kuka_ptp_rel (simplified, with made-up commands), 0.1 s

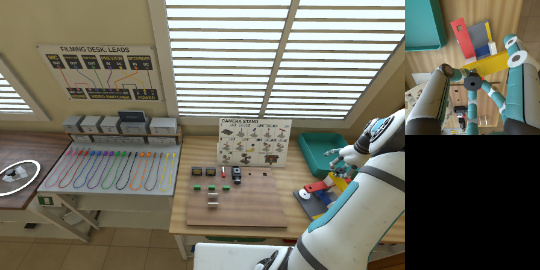R joints 44 38 87 0 54 -167, 495 -416 1037, 0 0 -100, -55 84 0, 31, tips 0 -22 146, 90 -29 145, 14 19 146, -14 19 146, -89 -29 145. Torso joints 772. Base. Camera 23 187 1720, 70 3 -71, 4 -100 0

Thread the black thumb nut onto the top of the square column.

PTP_REL {A1 0.00, A2 0.08, A3 0.03, A4 0.00, A5 -0.11, A6 0.00}
GRIP(16.1)
